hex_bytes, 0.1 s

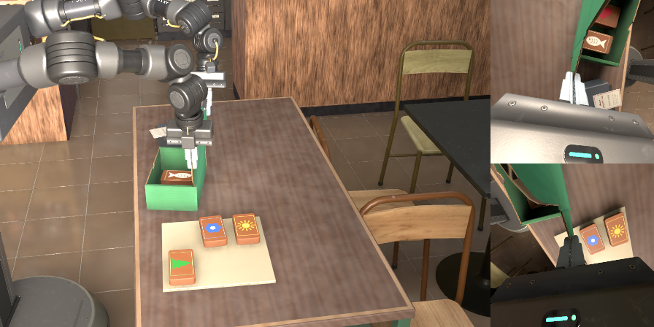R -131 783 1346, 1 99 14, 100 0 -6, 2. L -113 785 1657, -2 94 -34, -100 0 6, 2. Base. Camera 1824, 0 50 86, 100 0 0

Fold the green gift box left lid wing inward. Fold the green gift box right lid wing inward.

800800800800800800F90800800800800800800F8F800800800
